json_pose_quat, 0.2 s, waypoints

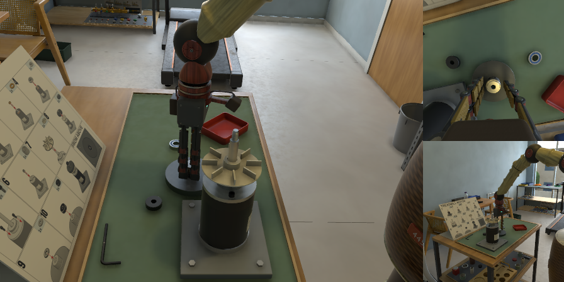R 612 -279 54, 0 1 -100, -43 -90 0, 50. Base. Camera 790 340 568, -27 -77 -57, -95 29 6
{"arm": {"position": [0.612, -0.279, 0.054], "rotation": [0.002, -0.976, 0.219, 0.003], "gripper": 0.050}, "base": [0.000, 0.000, 0.000]}

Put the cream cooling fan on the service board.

{"arm": {"position": [0.612, -0.277, 0.054], "rotation": [0.001, -0.976, 0.219, -0.002]}}
